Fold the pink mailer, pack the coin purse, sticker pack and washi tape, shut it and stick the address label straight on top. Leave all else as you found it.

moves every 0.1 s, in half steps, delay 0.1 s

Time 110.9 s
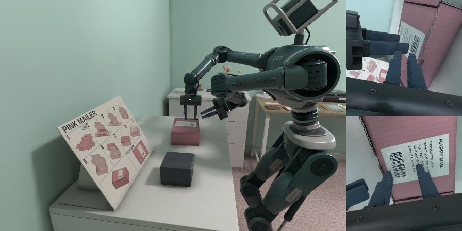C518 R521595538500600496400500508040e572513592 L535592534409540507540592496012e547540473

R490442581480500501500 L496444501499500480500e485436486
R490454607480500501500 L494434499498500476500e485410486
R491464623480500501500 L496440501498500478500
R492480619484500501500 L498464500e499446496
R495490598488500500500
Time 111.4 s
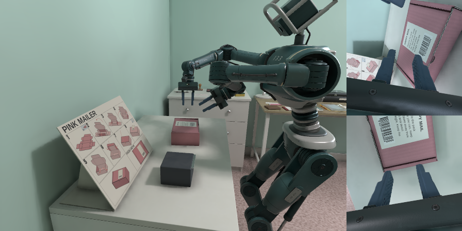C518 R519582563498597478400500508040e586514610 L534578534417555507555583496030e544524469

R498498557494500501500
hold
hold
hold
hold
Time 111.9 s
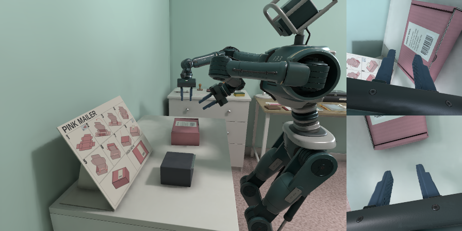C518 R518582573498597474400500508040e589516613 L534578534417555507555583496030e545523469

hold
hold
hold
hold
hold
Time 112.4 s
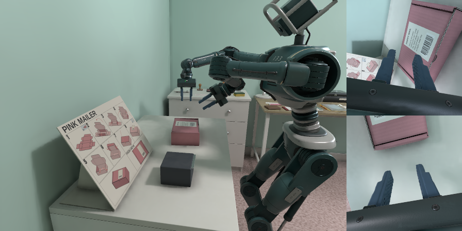C518 R518582573498597474400500508040e589516613 L534578534417555507555583496030e545523469

hold
hold
hold
hold
hold
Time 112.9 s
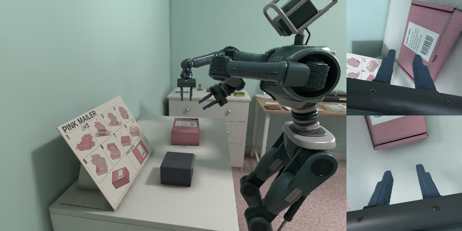C518 R518582573498597474400500508040e589516613 L534578534417555507555583496030e545523469

done
